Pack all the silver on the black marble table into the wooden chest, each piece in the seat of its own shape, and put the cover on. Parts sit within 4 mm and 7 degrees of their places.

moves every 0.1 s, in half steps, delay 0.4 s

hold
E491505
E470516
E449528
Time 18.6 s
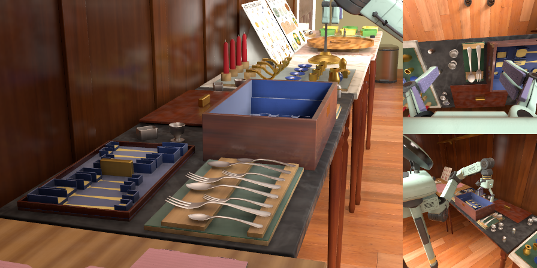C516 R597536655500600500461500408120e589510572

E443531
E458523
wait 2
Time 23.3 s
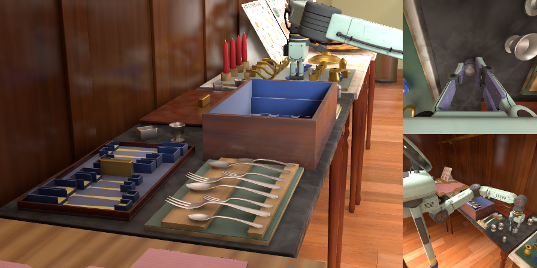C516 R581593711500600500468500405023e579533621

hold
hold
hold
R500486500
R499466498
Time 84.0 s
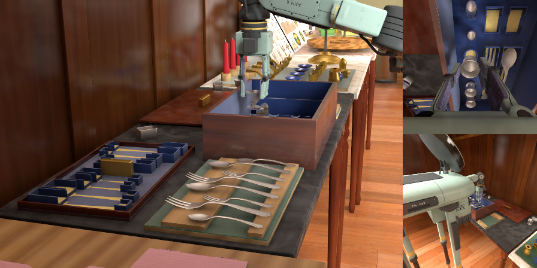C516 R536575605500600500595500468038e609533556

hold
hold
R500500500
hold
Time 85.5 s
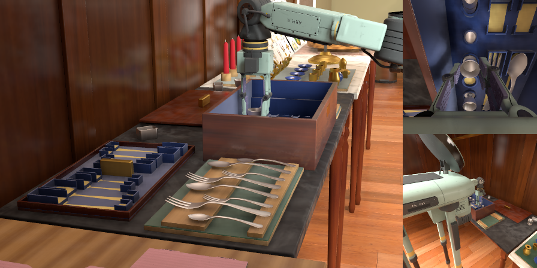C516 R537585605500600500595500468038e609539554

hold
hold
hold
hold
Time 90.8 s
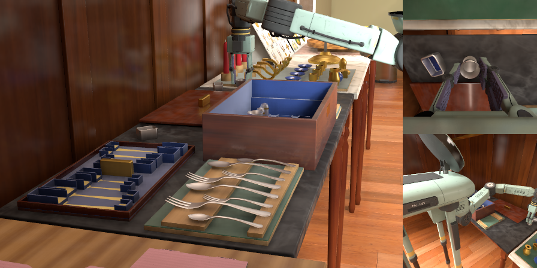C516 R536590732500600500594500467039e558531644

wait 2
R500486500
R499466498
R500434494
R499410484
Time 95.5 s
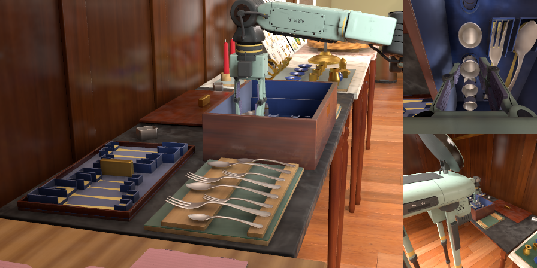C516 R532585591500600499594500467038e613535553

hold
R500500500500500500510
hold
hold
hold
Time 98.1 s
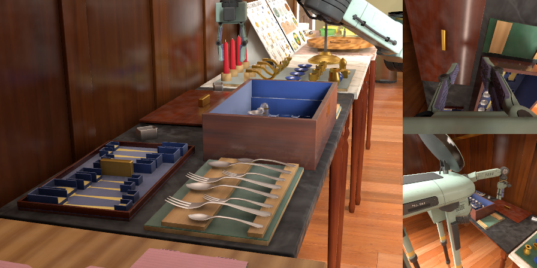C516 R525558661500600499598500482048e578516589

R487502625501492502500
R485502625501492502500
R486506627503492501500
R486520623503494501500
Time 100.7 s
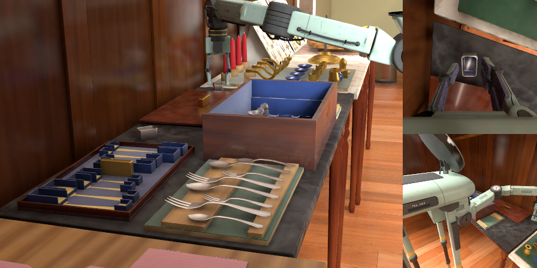C516 R517592739500600500600500497048e560535659

hold
hold
hold
hold
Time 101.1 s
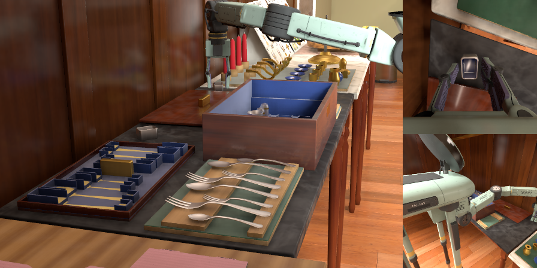C516 R517593738500600500600500497048e560536659

hold
hold
R500500500500500500494
hold
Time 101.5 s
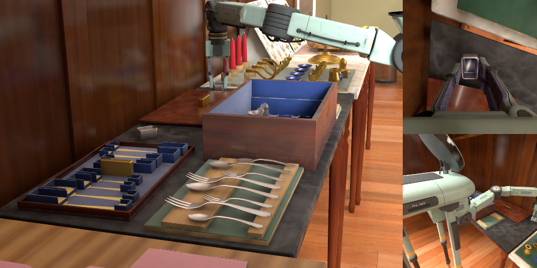C516 R517594738500600500600500497034e560536659

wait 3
R500486500
R502468499
R503436495
R504412488
R511394475500502500500
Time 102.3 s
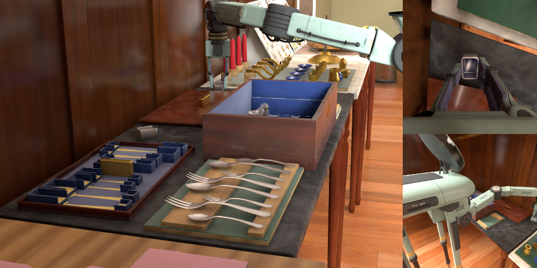C516 R517594738500600500600500497033e560536659

R520392458
R529400435499504498500
R538418418499506498500
R544440405499508498500
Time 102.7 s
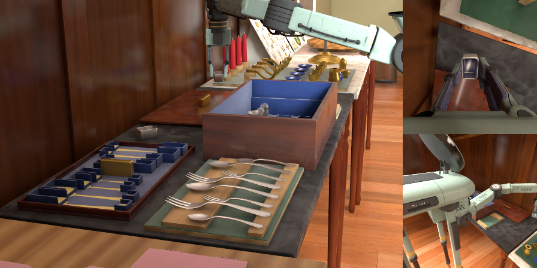C516 R518581737499600500600501497033e561530659

R549458393499508498500e506480384
R551478386499508496500e508498379
R551492382499508496500e516500377
R552498384499508496500
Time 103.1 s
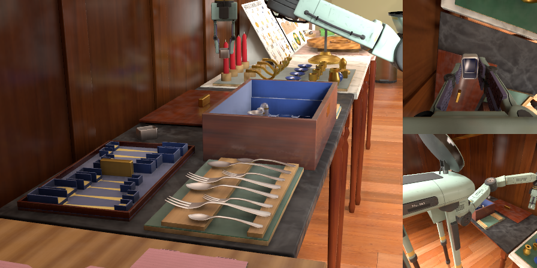C516 R522562727499600500600501494033e563518645

R554500385499508498500
R554500383499508498500
R552500384499508496500
R552502385499508496500
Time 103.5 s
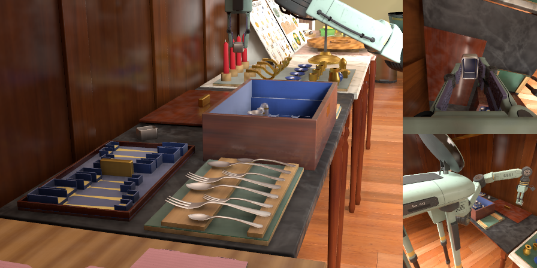C516 R534554701499600500599501488033e566515619

R552502385497508499500
R552500385497508499500e576512405
R552500384499508496500e583518407
R554506383499508496500e584534411
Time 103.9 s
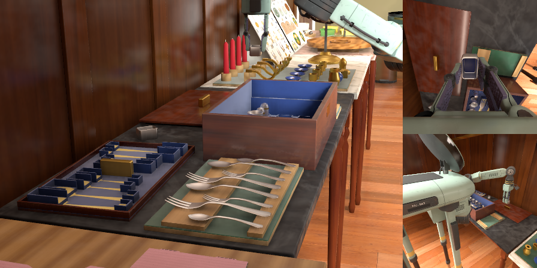C516 R545554676499600501598501482033e575516593

R550514386499510498500e599528418
R549532393499508498500e617514427
R547552400499506498500e624514435
R536580418499506498500e604528451
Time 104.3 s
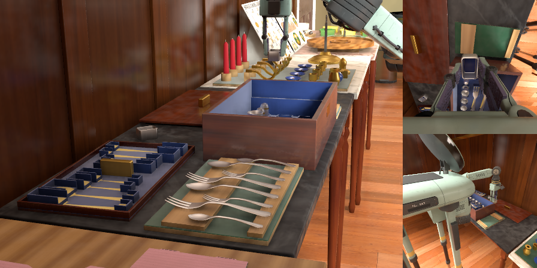C516 R556554651499600500597501476033e591520572

R528598438e575552460
R517598463e544556473
R509584482500502500500
R504554494
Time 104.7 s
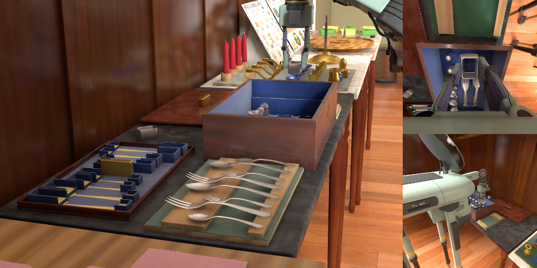C516 R566559630499600500596501471033e615525555

R501528497
R499510498
R500504500
hold
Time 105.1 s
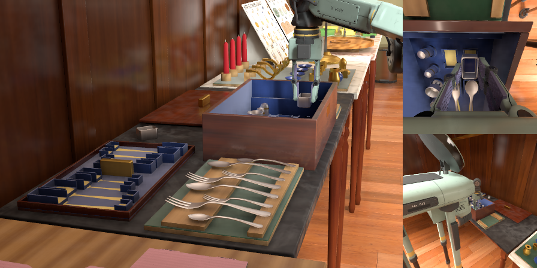C516 R571581618500600500595500468033e626536549

hold
R500500500
hold
R500502500
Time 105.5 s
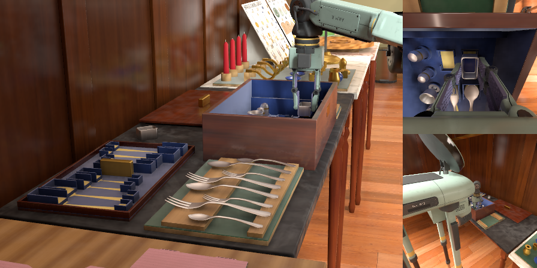C516 R571585618500600500595500468033e627539548

R500506500
R500512500
R500516500
R500516500
R500516500
R500514500
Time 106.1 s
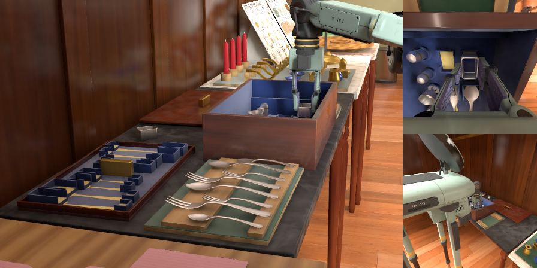C516 R571586618500600500595500468033e627539548

R500510500
hold
hold
R500500500500500500510
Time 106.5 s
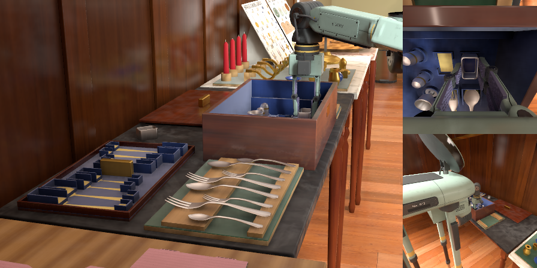C516 R571590618500600500595500468033e626541548

R500500500500500500509
hold
hold
hold
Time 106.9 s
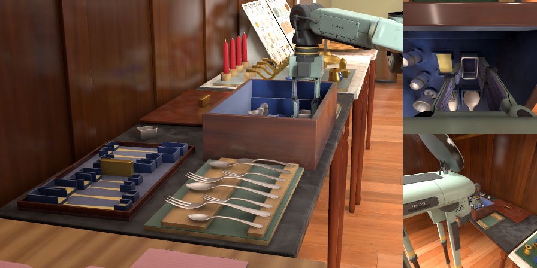C516 R571591618500600500595500468033e627541548

hold
R498474501
R498446501
R500420500
R502406499e508430518
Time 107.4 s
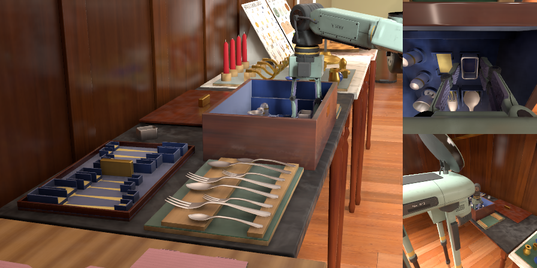C516 R571591618500600500595500468043e627541548

R500402500e520414521
R500406500e513432521
R500428500e503462514
R498452501e499478509
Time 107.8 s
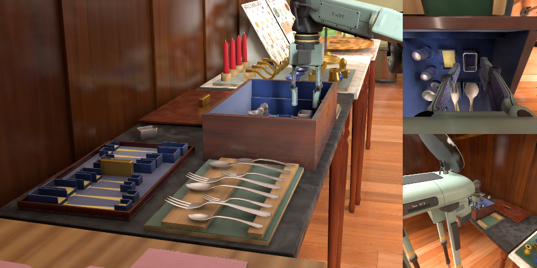C516 R571580618500600500595500468043e626536549

R500476500
hold
hold
hold
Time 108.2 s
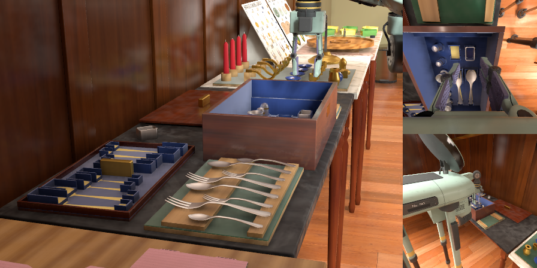C516 R571561618500600500595500468043e629522553

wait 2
B500503500
B500508500
B500514500
B500519500
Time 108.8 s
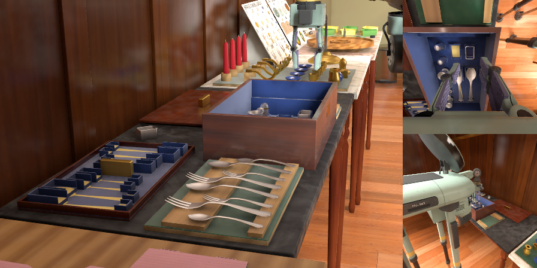C516 R571558618500600500595500468043e629521553

B501523500
B501528500
B501532500
B501535501
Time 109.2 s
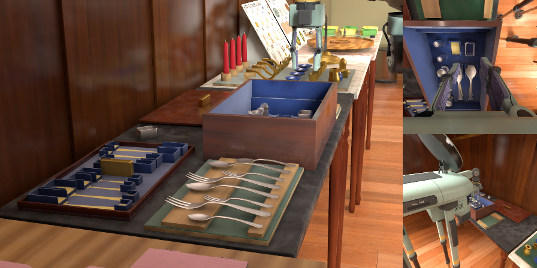C516 R570558614500600500595500468043e628521550

B501538501
B501541500
B501542500
B501542500
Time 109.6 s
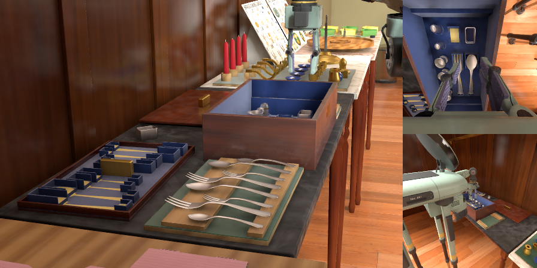C516 R566558604500600500595500468043e624521539

B501542501
B501541501
B501541500
B501539500
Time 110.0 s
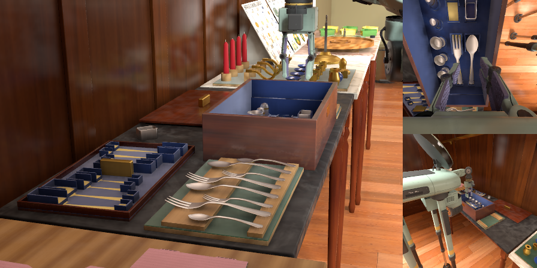C516 R560558588500600500595500468043e618521523

B501536500
B501532500
B500528500
B500523501
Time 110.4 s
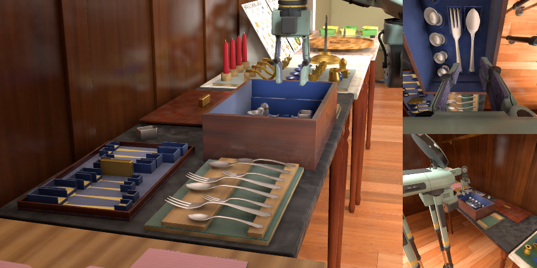C516 R553558569500600500595500468043e612521506

B500519500
B501514500
B501508500
hold
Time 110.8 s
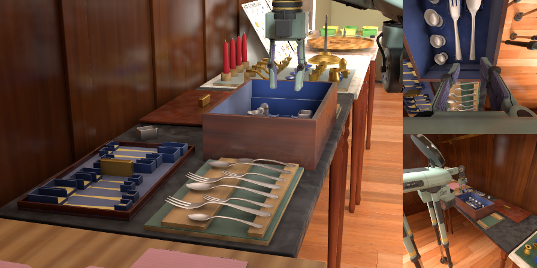C516 R549558557500600500595500468043e607521492

hold
hold
hold
R496500501500502500507
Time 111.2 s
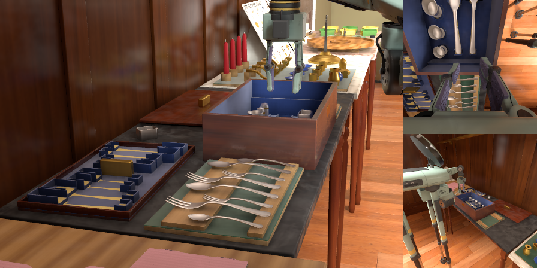C516 R547558551500600500595500468043e605521486

R475500514500510500500
R451500531500518500500
R423500547500528500500
R407500556500534500500
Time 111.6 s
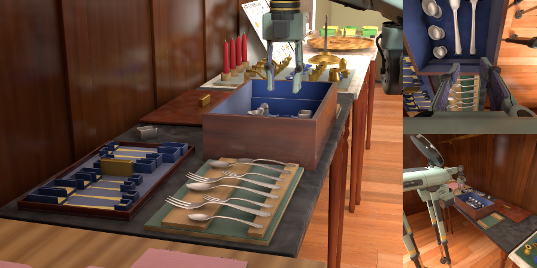C516 R547558551500600500595500468043e605521486

R401502562500538500500
R397502564501540502500e397498559
R395500564501540504500
R395498564501540504500
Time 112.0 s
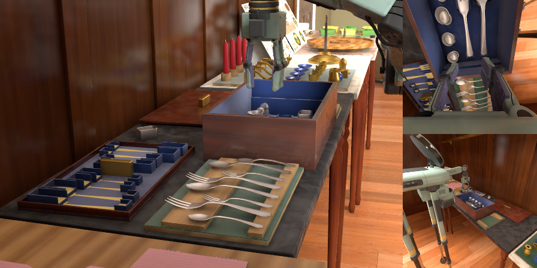C516 R534558559501600500588499453049e593520490

R397500564499538503500
R393502565499540503500
R395504564501540504500
R398506561501538504500
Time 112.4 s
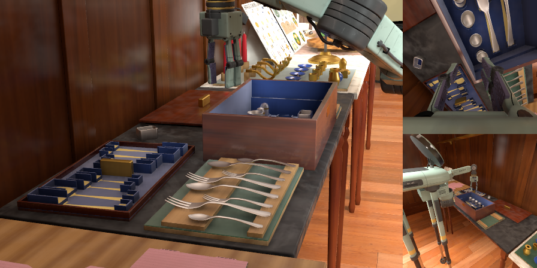C516 R515558571501600500573499432050e569520503

R398520561501538504500
R404542559501536504500
R419570548501530502500
R437590538499524503500
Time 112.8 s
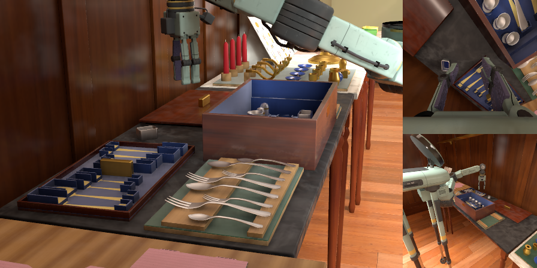C516 R490558586501600500547499412050e551523521

R461592521499514504500
R478584511501508504500
R491556503
R498526501
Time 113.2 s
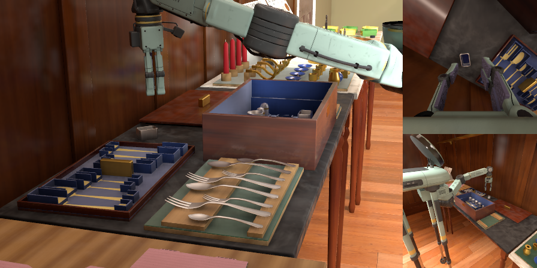C516 R473567597502600500527500404050e539529541

R500510500
R500506500
hold
hold
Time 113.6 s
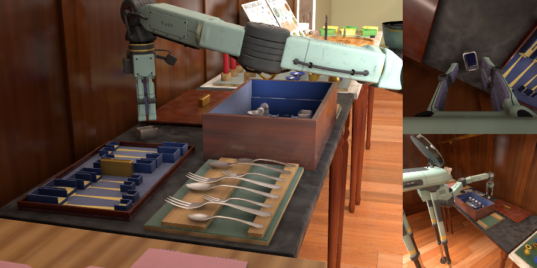C516 R467584600501600500519500402050e536537544

hold
R501502497500494500500
R501506497500486500500
R501510497500478500500
R501514497500476500500
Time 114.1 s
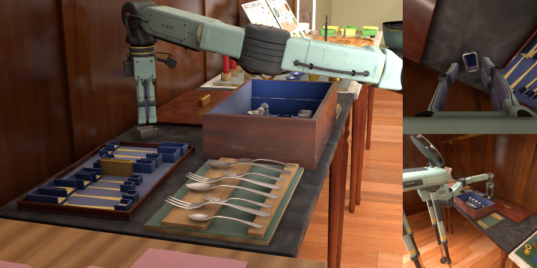C516 R467585600500600500520500402050e536538543

R501522497500480500500
R501528497500488500500
R501526497500494500500
R502520499
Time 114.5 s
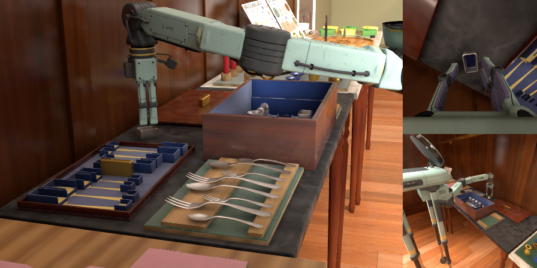C516 R467586600500600500529500404049e536539542

R500512500
hold
hold
R500500500500500500480
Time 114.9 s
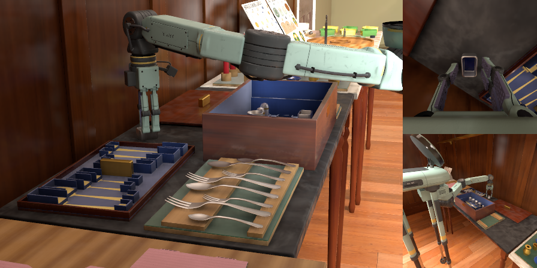C516 R468591599500600500538500408049e536541541

hold
hold
hold
hold
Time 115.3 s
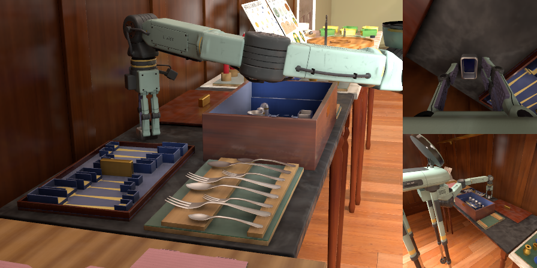C516 R468593599500600500539500408050e536542541

hold
hold
R501500502500500500494
hold
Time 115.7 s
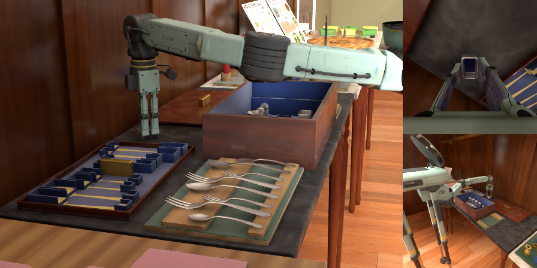C516 R468593599500600500539500408034e536542541

R500500500
hold
hold
hold
R500484500
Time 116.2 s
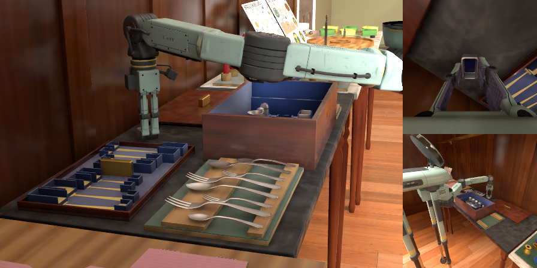C516 R468593599500600500539500408033e536542541

R503464501
R509432503500498500500
R521406506500494500500
R542394512500488500500
R567398518500482500500
R592424524499476498500
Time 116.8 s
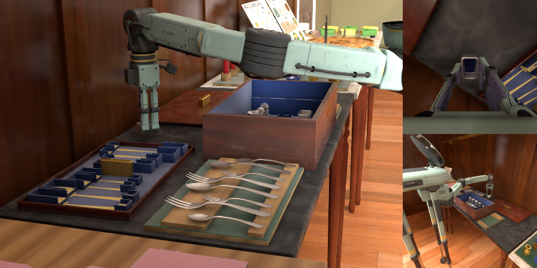C516 R468590599500600500539500408033e536540541

R612446528499470498500
R621472529499468498500
R625490533501466497500
R627498534501466496500e527470472
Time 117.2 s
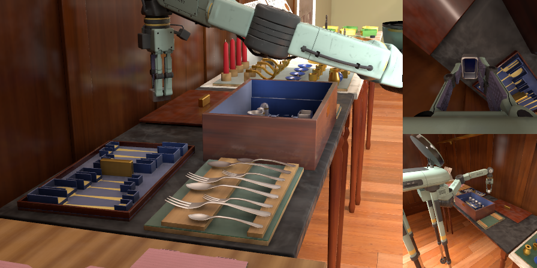C516 R477569602499600500547501411033e539529540

R630500535501466496500
R631500535501466497500e511488490
R631504535501464497500e505498496
R627510534501466497500e499498504
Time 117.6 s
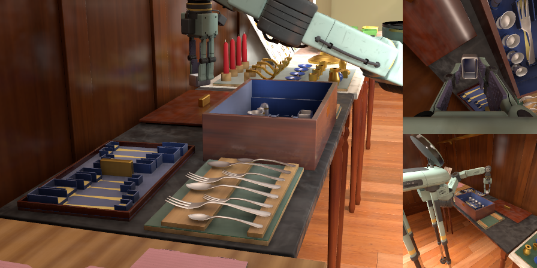C516 R505561609498600500568501427033e545521532

R623520533501468497500e490506514
R613548530501470497500e478522518
R592576522501474496500e469542521
R560590516501484496500e472544518
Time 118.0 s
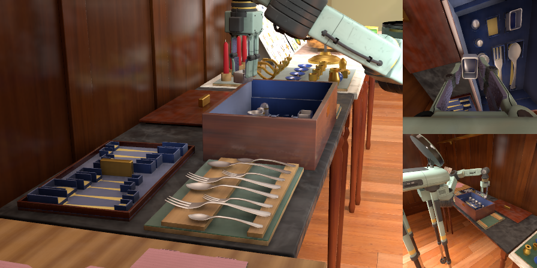C516 R530561616499600500583501444033e549517529

R530588509501492497500e481536506
R514560504e489524504
R504526501
R500510500
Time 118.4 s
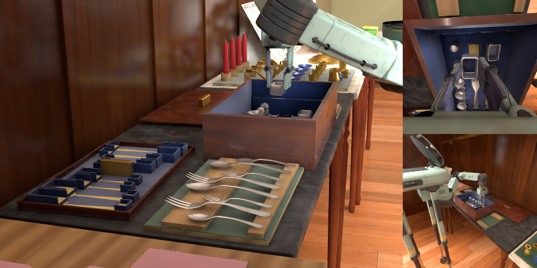C516 R555573622500600500594500465033e545521533

R500506500
hold
hold
R500500500
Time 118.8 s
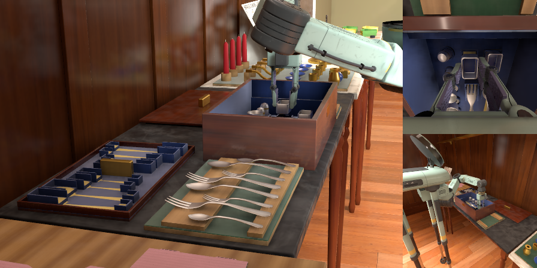C516 R558584623500600500594500467033e542526534

hold
R500502500
R500506500500498500500
R500512500
R500516500
R498516501
R500516500
